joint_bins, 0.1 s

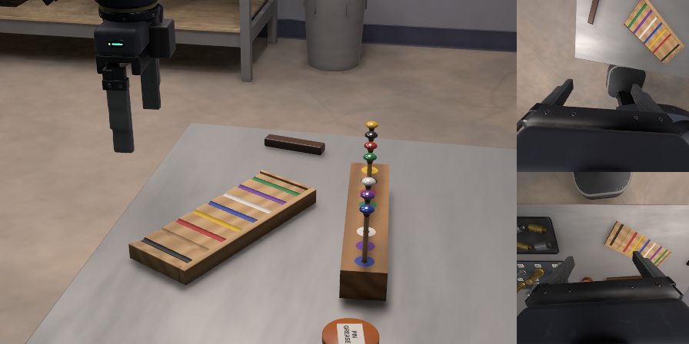R joints -33 35 -5 92 -16 64 38, 445 -25 224, 0 0 -100, 0 100 0, 110. L joints 4 6 -3 95 -20 77 -3, 400 335 310, 0 0 -100, 0 -100 0, 110. Torso joints 538. Camera 705 -888 607, -13 88 -45, 99 14 -1

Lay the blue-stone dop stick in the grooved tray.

128 128 128 128 128 128 128 162 128 128 128 128 128 128 128 255 128
